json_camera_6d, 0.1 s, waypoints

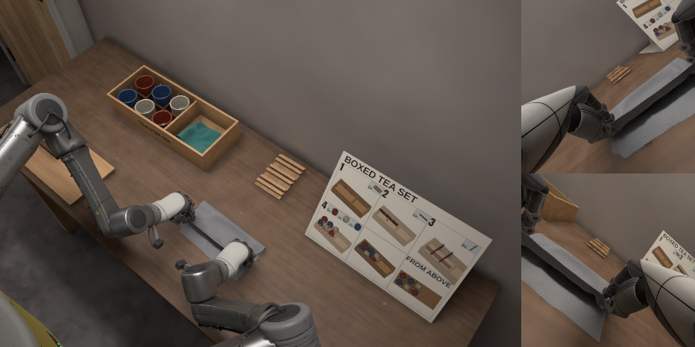R -57 247 1366, 20 39 90, 58 -79 21, 0, tips 17 44 135, 24 55 136, 6 52 136, -11 51 132. L -218 133 1448, 20 39 90, -66 73 -17, 0, tips 18 -45 135, 27 -56 136, 6 -54 135, -11 -52 131. Base. Camera 1300, -2 -56 -83
{"right": {"position": [-0.057, 0.247, 1.366], "rotation": [-0.792, -0.476, 0.384, 0.577, -0.788, 0.213], "gripper": 0.000, "thumb": [0.017, 0.044, 0.135], "index": [0.024, 0.055, 0.136], "middle": [0.006, 0.052, 0.136], "ring": [-0.011, 0.051, 0.132]}, "left": {"position": [-0.218, 0.133, 1.448], "rotation": [0.725, 0.561, -0.398, -0.660, 0.732, -0.170], "gripper": 0.000, "thumb": [0.018, -0.045, 0.135], "index": [0.027, -0.056, 0.136], "middle": [0.006, -0.054, 0.135], "ring": [-0.011, -0.052, 0.131]}, "base": [0.000, 0.000, 0.000]}

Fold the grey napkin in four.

{"right": {"position": [-0.068, 0.261, 1.365], "rotation": [-0.791, -0.476, 0.384, 0.569, -0.804, 0.176], "gripper": 0.001, "thumb": [0.019, 0.061, 0.129], "index": [0.022, 0.045, 0.132], "middle": [0.006, 0.046, 0.133], "ring": [-0.011, 0.052, 0.131]}, "left": {"position": [-0.227, 0.146, 1.448], "rotation": [0.725, 0.561, -0.399, -0.653, 0.745, -0.139], "gripper": 0.000, "thumb": [0.019, -0.062, 0.129], "index": [0.023, -0.044, 0.131], "middle": [0.006, -0.050, 0.133], "ring": [-0.011, -0.052, 0.131]}, "base": [-0.001, -0.001, 0.000]}
